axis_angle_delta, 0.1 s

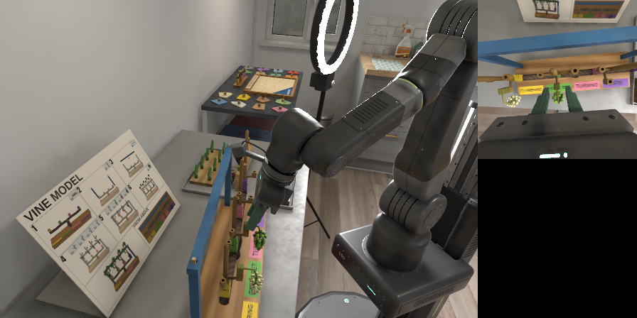R 501 -41 229, 27 -15 -95, -48 -88 0, 32. Base. Camera 742 434 692, -34 -79 -51, -93 37 4

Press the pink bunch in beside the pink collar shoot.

position: -3.0 0.8 2.5; rotation: 0.33 0.04 -0.94 2.7
base: 0.0 0.0 0.0
